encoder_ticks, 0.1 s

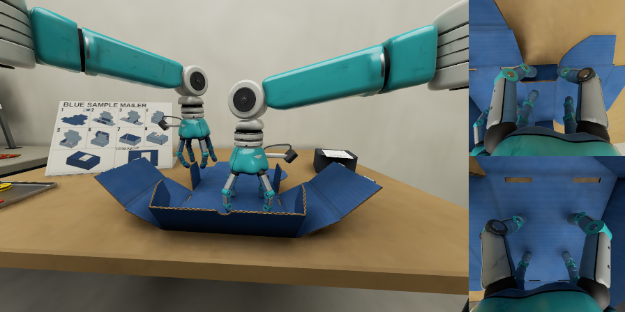R joints 90 24 -84 77 92 -79 -61, 490 -29 21, -1 0 -100, -65 76 0, 83, tips 0 -49 123, 48 0 123, 0 48 123, -48 0 123. L joints 94 26 -82 52 94 -80 -96, 616 111 76, 10 0 -99, 76 64 8, 46, tips 0 30 124, 30 0 123, 0 -30 123, -60 0 129. Torso joints 366. Base. Head 0 14. Camera 171 0 207, 97 0 -25, 0 -100 0
3072,2323,1097,2920,3091,1147,1359,83,0,-49,123,48,0,123,0,48,123,-48,0,123,3113,2347,1111,2641,3116,1136,961,46,0,30,124,30,0,123,0,-30,123,-60,0,129,366,0,0,2048,2049,2211

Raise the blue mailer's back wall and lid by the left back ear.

3056,2313,1089,2907,3079,1160,1353,84,0,-49,123,48,0,123,0,48,123,-48,0,123,3097,2339,1109,2634,3106,1150,960,46,0,31,123,30,0,123,0,-30,123,-65,0,127,366,0,0,2048,2049,2211
